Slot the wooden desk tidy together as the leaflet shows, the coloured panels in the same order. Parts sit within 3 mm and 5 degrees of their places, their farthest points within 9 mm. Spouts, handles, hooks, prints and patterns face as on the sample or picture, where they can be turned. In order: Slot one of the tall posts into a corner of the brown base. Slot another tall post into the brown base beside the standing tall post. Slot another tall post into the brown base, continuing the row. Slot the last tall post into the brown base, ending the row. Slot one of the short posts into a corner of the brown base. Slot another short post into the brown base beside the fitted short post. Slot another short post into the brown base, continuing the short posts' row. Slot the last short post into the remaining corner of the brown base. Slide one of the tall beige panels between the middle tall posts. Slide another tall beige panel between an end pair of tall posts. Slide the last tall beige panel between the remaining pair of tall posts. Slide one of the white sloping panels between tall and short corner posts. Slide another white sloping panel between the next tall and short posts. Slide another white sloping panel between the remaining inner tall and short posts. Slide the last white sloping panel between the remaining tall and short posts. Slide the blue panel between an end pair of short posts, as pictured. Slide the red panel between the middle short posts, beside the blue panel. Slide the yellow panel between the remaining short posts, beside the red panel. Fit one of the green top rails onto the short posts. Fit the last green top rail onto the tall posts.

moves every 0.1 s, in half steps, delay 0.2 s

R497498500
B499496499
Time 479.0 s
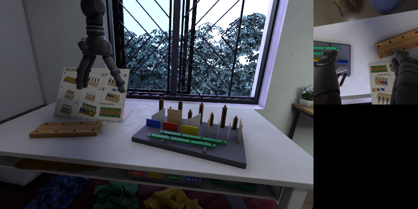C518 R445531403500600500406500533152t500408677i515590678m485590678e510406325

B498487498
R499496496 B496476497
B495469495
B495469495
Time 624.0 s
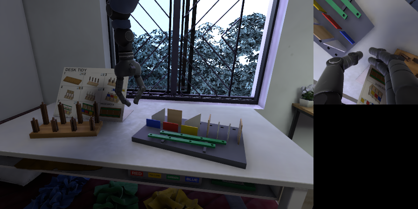C518 R475551425506600502410506457014t500481677i515518678m485518678e516418337

R576490508497464503500e525528471
R577492507497464503500
R576496508497464503500
R577492510497464503500
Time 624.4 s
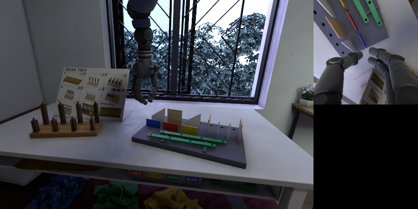C518 R491550427502600501425503434014t500481677i515518678m485518678e521421330

R573496508497464503500e507520496
R572500506497464503500e507526499
R569506506496468501500e501524510
R562508507497472500500e495512515
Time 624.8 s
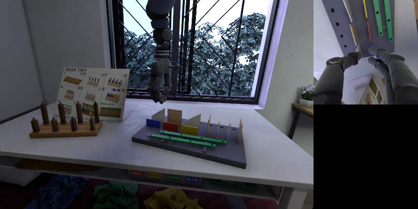C518 R510550429499600499447498415014t500481677i515518678m485518678e523423329

R545516506497476500500
R531520502499482498500
R518518500499490498500
R509514498
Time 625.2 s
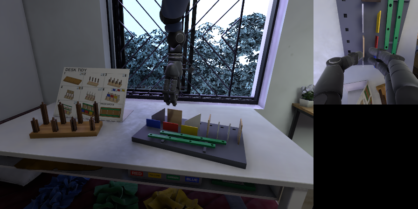C518 R518553431499600497460496408014t500481677i515518678m485518678e522425331

R500506500
R497500500502500499500
hold
hold
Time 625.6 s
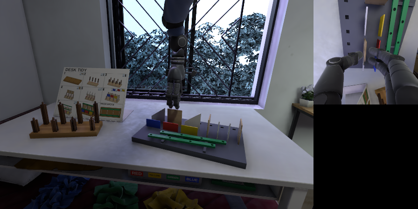C518 R520556431499600496462496408014t500481677i515518678m485518678e521426332

R499506498
R499518498502500499500e506532500
R499534498e508548501
R497542497e505550506
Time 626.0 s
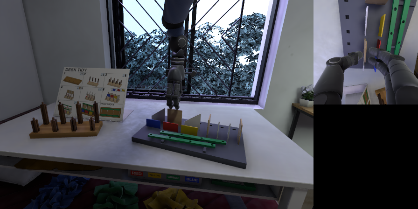C518 R520559431500600497462497408014t500481677i515518678m485518678e522428332

R499534498e499534511
R497520500
R496506498
hold
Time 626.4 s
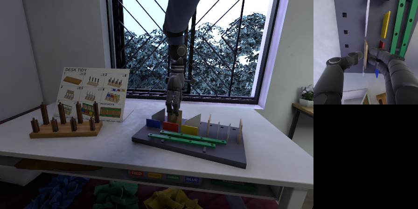C518 R520565431500600497462497408014t500481677i515518678m485518678e523435332

hold
Rt500505499i500496500m500496500
Rt500506499
Rt500506500i500495500m500495500
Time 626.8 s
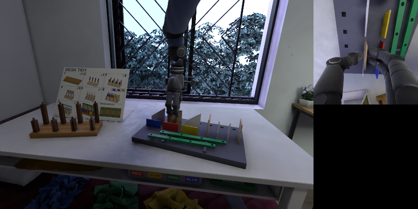C518 R520566431500600497462497408011t500483677i515516678m485516678e523435332

Rt500505500i500495500m500495500
Rt500504500i500495500m500495500
Rt500505500i500495500m500495500
Rt500502499i500499499m500499499
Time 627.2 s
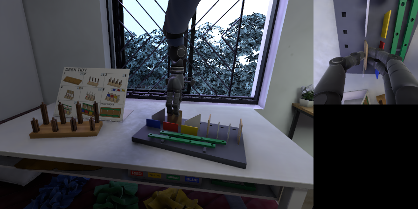C518 R520566431500600497462497408002t500487677i515512678m485512678e523435332

Rt500504497i500498498m500498498
Rt500505497i500497498m500497498
R497488500i500496499m500496499
R497474500
R497458500
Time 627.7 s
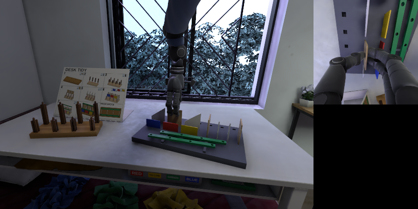C518 R520566431500600497462497408001t500488676i515511678m485511678e523435332

R497446497
R495428497500498500500
R487410498
R472402498500498500500e493454495
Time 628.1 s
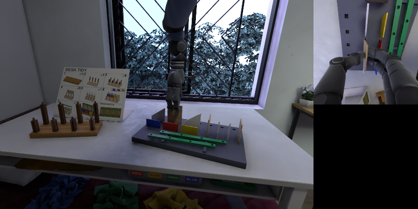C518 R520554431500600498462498407000t500488676i515511678m485511678e524430330

R455398497500496500500e490450498
R432412495498492501500e489458502
R413428491498490501500e488466505
R399452490497490500500e486476512
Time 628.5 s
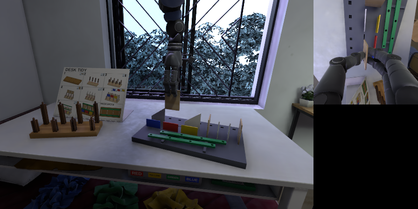C518 R513537430500600498464498407000t500488676i515511678m485511678e523419327

R391470491497488500500e485482519
R384484492498488501500e477474528
R384490492498488501500e471464531
R383494490498488501500e471474533
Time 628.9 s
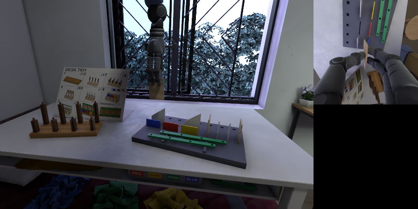C518 R489528428500600498473498404000t500488676i515511678m485511678e519412330

R384494492498486501500e473488536
R386494493498486501500e475494538
R387494498500488503500e470496545
R385494502500488503500
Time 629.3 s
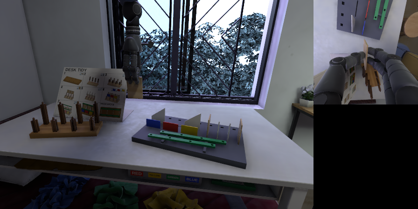C518 R468527426501600497481497402000t500488676i515511678m485511678e513407337

R385494505498488501500
R383492506500488500500
R385492508500488500500e449494557
R386492512500486503500e444490557
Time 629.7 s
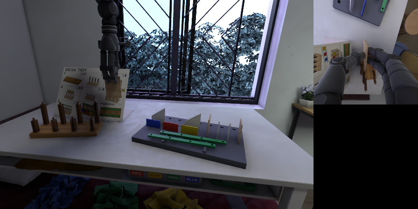C518 R445527427501600496490497401000t500488676i515511678m485511678e504406349

R386494515500486503500e441496560
R387494516500488500500
R390498516500488500500
R396502514498488501500
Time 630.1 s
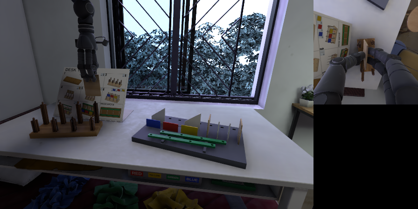C518 R418526430501600497501497400000t500488676i515511678m485511678e490403361

R407508512498490501500
R427514511501492502500e453512541
R446520508501494502500e465512530
R469518504e480516520
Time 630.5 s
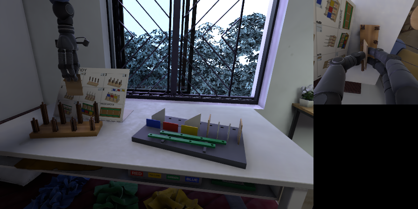C518 R399528433502600496508496400000t500488676i515511678m485511678e478405372

R484516500
R494508500
hold
hold
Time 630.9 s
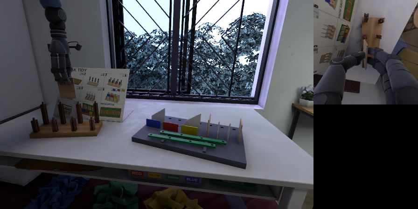C518 R395532434501600496509496401000t500488676i515511678m485511678e475407375

hold
hold
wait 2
R499500498497498500500
R499502498496498498500
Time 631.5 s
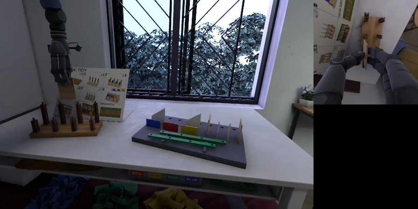C518 R395532434501600496509496401000t500488676i515511678m485511678e475407375

R500506500493498498500
R500508500492498499500
R499512498
R499516498497500500500
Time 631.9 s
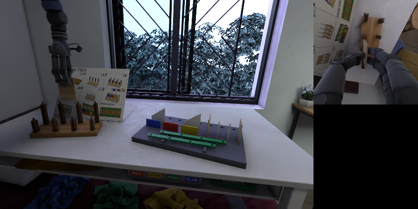C518 R395533434502600491511491401000t500488676i515511678m485511678e473408377

R497516497499500498500
R496512498
R496510498
R497510500
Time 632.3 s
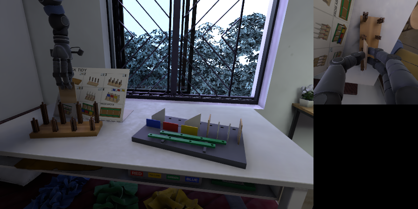C518 R396537434502599490511490401000t500488676i515511678m485511678e472410378

R497508500
R497506500
hold
R497500497
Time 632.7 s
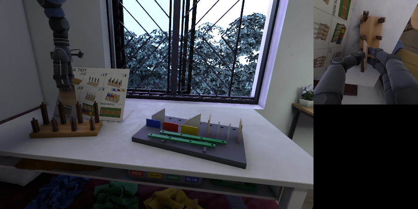C518 R396539434502599490511490401000t500488676i515511678m485511678e472412379

hold
hold
R497506500
R497518500
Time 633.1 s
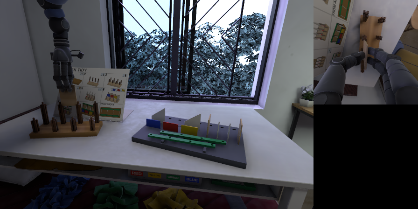C518 R396539434502599490511490401000t500488676i515511678m485511678e472412379

R497532497
R497544497
R497550497
R499550498e495532512
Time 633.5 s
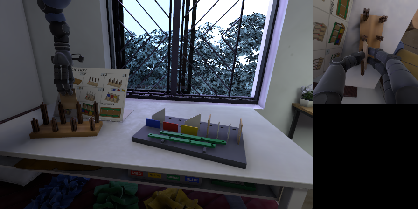C518 R396547434502599490511490401000t500488676i515511678m485511678e472416380

R497550497500502500500
R496546498
R497538497
R499528498
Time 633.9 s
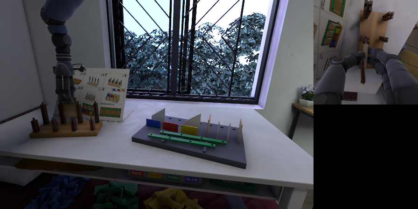C518 R395558434502599490510489401000t500488676i515511678m485511678e471423383

R499520498
R497514497
R497506497
hold
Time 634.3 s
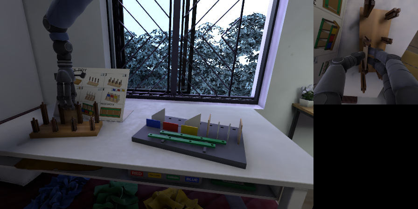C518 R396562434502599490510490401000t500488676i515511678m485511678e471427384

Rt500504499i500496498m500496498
hold
Rt500503500i500497499m500497499
R497498500t500501500i500499500m500499500
Rt500499499i500501500m500501500
Rt500498499i500502500m500502500
Rt500497499i500504500m500504500
Rt500496500i500505500m500505500
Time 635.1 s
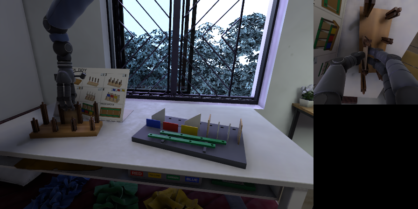C518 R395562434502599490510490401003t500486676i515512678m485512678e471427384

Rt500495500i500505500m500505500
Rm500504500
hold
Ri500501500
